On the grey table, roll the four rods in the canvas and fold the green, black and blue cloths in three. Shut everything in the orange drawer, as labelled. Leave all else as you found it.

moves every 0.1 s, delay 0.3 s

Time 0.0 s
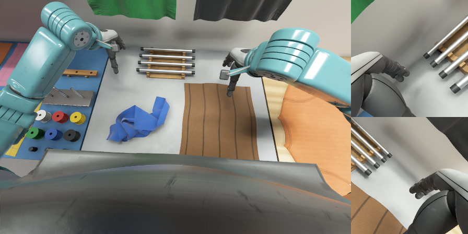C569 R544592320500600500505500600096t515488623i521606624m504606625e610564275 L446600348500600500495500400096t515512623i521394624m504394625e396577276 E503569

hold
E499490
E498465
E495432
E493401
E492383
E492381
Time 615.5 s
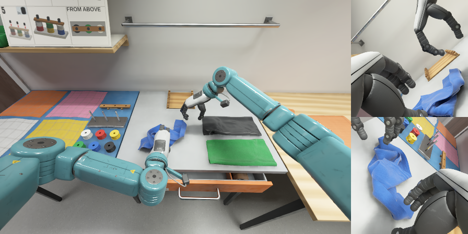C545 R521609358505600500401505515042t515518624i521576625m504575625e575564295 L491610329501582557499557418041t515481624i521425625m504425626e418575289 E500545

R502501496500498501500 L503499523485500500500
R502501496 L504498524485500500500
R502502496500499501500 L504499523485501500500
R501501496500499502500 L503499523484500500500
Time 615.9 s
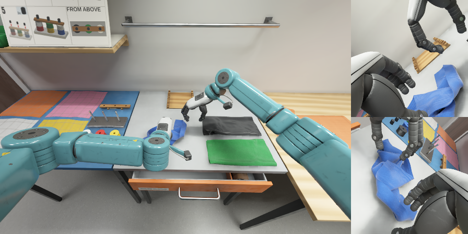C545 R522609356503600500401503513042t515518624i521576625m504575625e577565294 L492610338500593537499537407042t515482624i521425625m504425626e418569292 E500545

R501501497500499502500 L503499522486500500500
R501500498500499501500 L503499513491500499500
hold
R500500500
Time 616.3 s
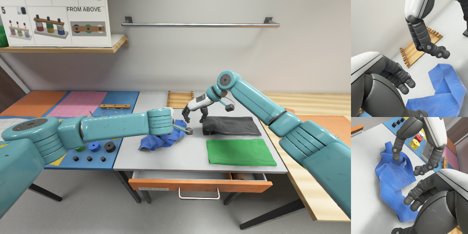C545 R522610354500600501401500511042t515518624i521576625m504575625e580567293 L494610347500599514499514401042t515482624i521425625m504425626e422564295 E500545

L499500500
B501500500
L500500500 B508506500
B518516500
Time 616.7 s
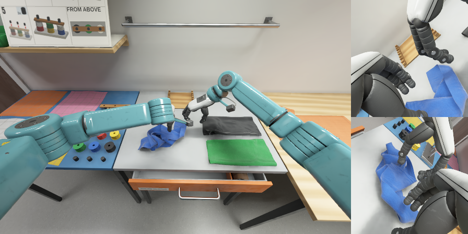C545 R522610354500600501401500510042t515518624i521576625m504575625e580567293 L494610349501600509499509400042t515482624i521425625m504425626e424563296 E500545

B527523501
L498502502500500500500 B528524501
B522519500
hold
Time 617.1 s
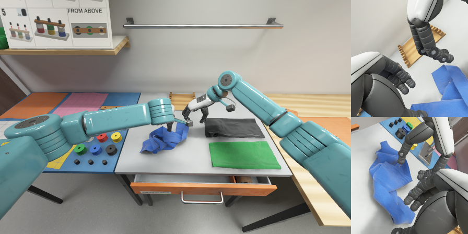C545 R522610354500600501401500510042t515518624i521576625m504575625e581567291 L494610349500600509499509400042t515482624i521425625m504425626e425563295 E500545

L501498498
hold
hold
hold
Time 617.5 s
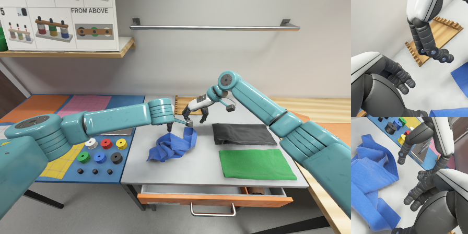C545 R523610354500600500401500510042t515518624i521576625m504575625e580567292 L494610349500600509499509400042t515482624i521425625m504425626e424563295 E500545

hold
hold
hold
hold
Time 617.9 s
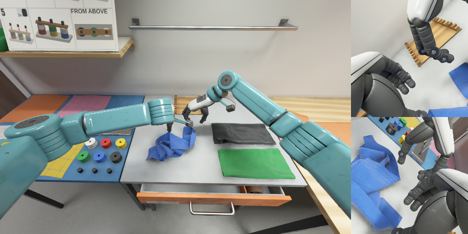C545 R522610354500600501401500510042t515518624i521576625m504575625e580567293 L494610349500600509499509400042t515482624i521425625m504425626e424563296 E500545

R499510500 L500510501498500500500t500499500i500501500m500501500
R498519501 L500520502496500500500
R498523501 L501524502496500500500
R498521501 L500522502496500500500
R498519500 L500520502497501500500
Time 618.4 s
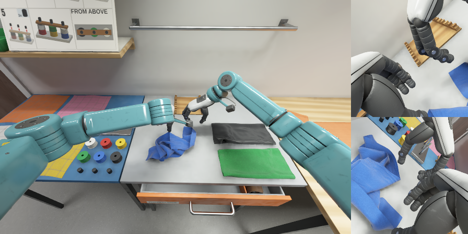C545 R522611354500600501401500510042t515518624i521576625m504575625e580568293 L494611349500600508499508400042t515482624i521425625m504425626e424563296 E500545

R499517500 L501517501498501500500
R500514501500500500500 L500514500
R500511500 L500511500
R499510500 L500511500
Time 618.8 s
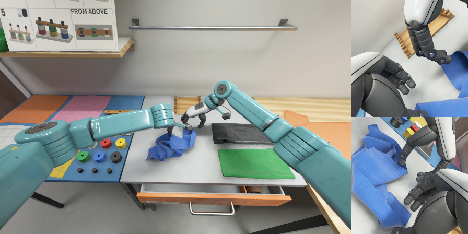C545 R521621355500600500401500510042t515518624i521576625m504575625e577571292 L494621350500600502499502400040t515481624i521425625m504426626e426567295 E500545

R500509500 L500510500
R500506500
L500501500
hold
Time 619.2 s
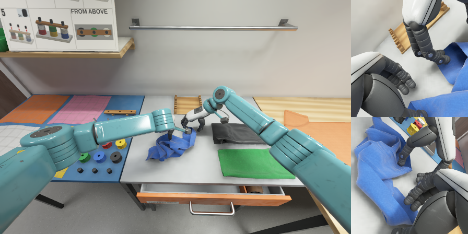C545 R521626355500600500401500510042t515518624i521576625m504575625e575573291 L494626350500600501498501400040t515481624i521425625m504426626e427570294 E500545

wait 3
L500501500
hold
hold
Rt500501500
Rt501506500i500497500m500498500
Rt500503500i500499500
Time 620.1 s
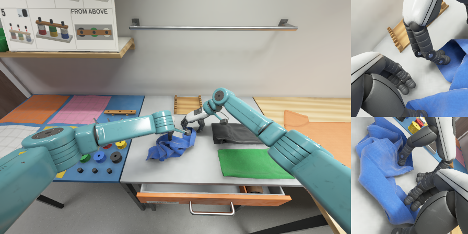C545 R521628355500600500401500510042t515518624i521576625m504575625e574573291 L494628350500600501498501400040t515481624i521425625m504426626e427571293 E500545

Rt500503500i500499500
Rt501508499i500495500m500497500
Rt500501500i500499500m501500500
R501500500t500504500i500497500m500498500
Rt499498501m500498500
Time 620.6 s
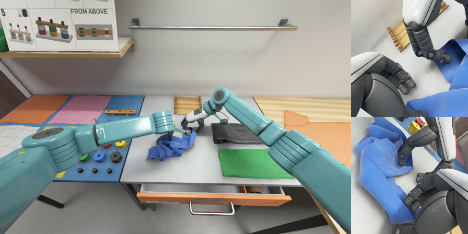C545 R521628355500600500401500510036t515522624i521574625m504573625e574573291 L494628350500600501498501400040t515481624i521425625m504426626e427571293 E500545

Rt500501500i500498500m500499500
Rt501508498i500494499m500497499
Rt500502500i500496500m500496500
Rt500501500i501500500m500499500
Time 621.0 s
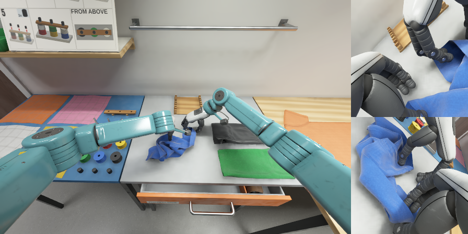C545 R521628355500600500401500510030t515525624i521570625m504571625e575573291 L494628350500600501498501400040t515481624i521425625m504426626e427571293 E500545

R501500500t500505499i500498500m500498500
Rt500498500i500501500m500501500
Rt500502500i500497500m500498500
Rt499498501i500500501
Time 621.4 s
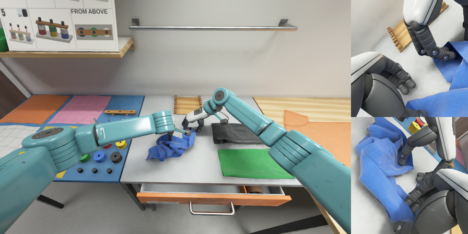C545 R521628355500600500401500510024t516528624i521567625m504568625e575573291 L494628350500600501498501400040t515481624i521425625m504426626e427571293 E500545

Rt500501501i500497501m500496501
Rt500502500i500499500m500499500
Rt501509498i500494498m500497499
Rt500501500i500497500m500499500
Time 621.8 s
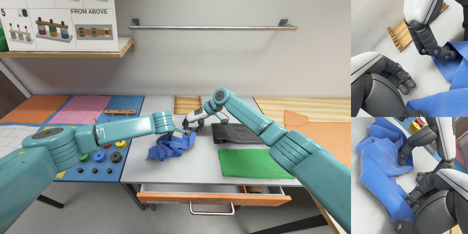C545 R522628355500600500401500510022t515530624i521566625m504567625e575573291 L494628350500600501498501400040t515481624i521425625m504426626e427571293 E500545

Rt500503499i500496499m500498499
R501500500t499499501i500499501m500497501
Rt500501500i500499500m500499500
Rt500507498i500496498m500498499
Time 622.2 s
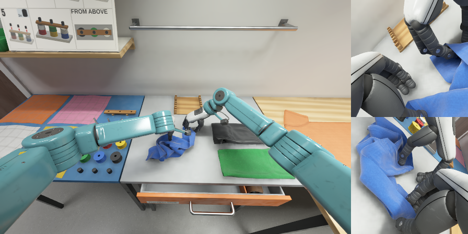C545 R522628355500600500401500510014t516534623i521561625m504564625e575573291 L494628350500600501498501400040t515481624i521425625m504426626e427571293 E500545

Rt501514496i499491497m500495498
hold
hold
Ri500495499m500498500
